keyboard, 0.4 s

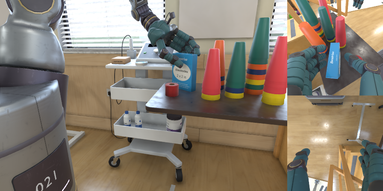R 373 199 310, 0 100 0, 30 0 95, 202, tips 0 -119 232, 37 116 235, 0 116 235, -37 116 235. L 188 152 942, 59 65 -48, -71 13 -69, 74, tips 0 53 232, 37 -49 235, 0 -49 235, -37 -49 235. Camera 1102, -1 33 95, 100 3 0

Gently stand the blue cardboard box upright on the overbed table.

L> a6 r9 w7
